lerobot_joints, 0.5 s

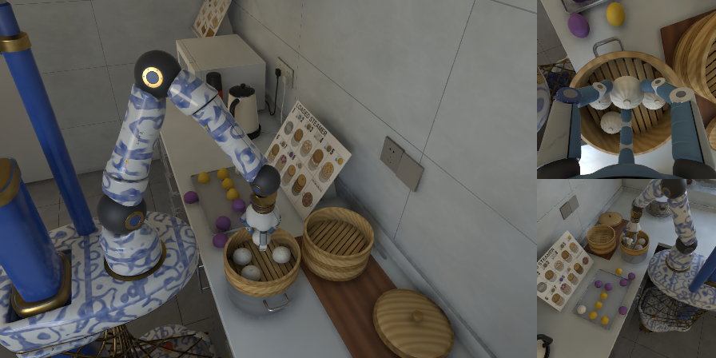R joints -26 20 -50 129 41 47 -5, 401 -50 177, 7 22 -97, 68 -73 -12, 46, tips 0 -30 147, 27 15 147, -27 15 146. Torso joints 580. Base. Camera 121 -741 968, 31 72 -62, 93 -37 3
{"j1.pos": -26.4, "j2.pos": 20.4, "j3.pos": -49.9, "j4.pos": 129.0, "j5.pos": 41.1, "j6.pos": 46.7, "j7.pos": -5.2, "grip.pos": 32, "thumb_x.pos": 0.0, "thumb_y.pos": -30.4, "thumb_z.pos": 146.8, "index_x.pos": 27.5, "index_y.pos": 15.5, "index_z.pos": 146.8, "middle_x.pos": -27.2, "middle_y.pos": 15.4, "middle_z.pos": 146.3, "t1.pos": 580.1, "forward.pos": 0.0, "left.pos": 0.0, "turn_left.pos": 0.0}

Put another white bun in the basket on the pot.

{"j1.pos": -22.2, "j2.pos": 26.1, "j3.pos": -43.5, "j4.pos": 130.6, "j5.pos": 49.9, "j6.pos": 42.0, "j7.pos": -12.1, "grip.pos": 22, "thumb_x.pos": 0.0, "thumb_y.pos": -25.5, "thumb_z.pos": 145.8, "index_x.pos": 21.5, "index_y.pos": 12.5, "index_z.pos": 144.9, "middle_x.pos": -22.2, "middle_y.pos": 12.4, "middle_z.pos": 145.3, "t1.pos": 580.0, "forward.pos": 0.1, "left.pos": -0.1, "turn_left.pos": 0.0}
